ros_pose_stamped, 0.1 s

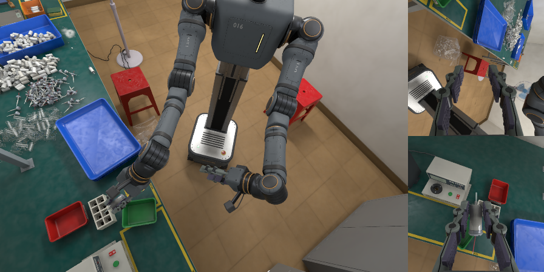R 803 -281 401, 58 -46 -67, -49 -86 16, 22. L 631 -16 391, -17 -76 -63, -16 -61 78, 42. Camera 826 -48 1038, -46 -2 -89, -23 97 9
right_pose: {position: {x: 0.8026, y: -0.2809, z: 0.4008}, orientation: {x: 0.891, y: -0.205, z: 0.367, w: 0.174}}
right_gripper: {position: 0.0225}
left_pose: {position: {x: 0.6314, y: -0.0157, z: 0.3909}, orientation: {x: 0.896, y: -0.110, z: -0.044, w: 0.428}}
left_gripper: {position: 0.0422}

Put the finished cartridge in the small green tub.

right_pose: {position: {x: 0.8028, y: -0.2809, z: 0.4000}, orientation: {x: 0.891, y: -0.206, z: 0.367, w: 0.173}}
right_gripper: {position: 0.0127}
left_pose: {position: {x: 0.6317, y: -0.0156, z: 0.3896}, orientation: {x: 0.896, y: -0.110, z: -0.044, w: 0.428}}
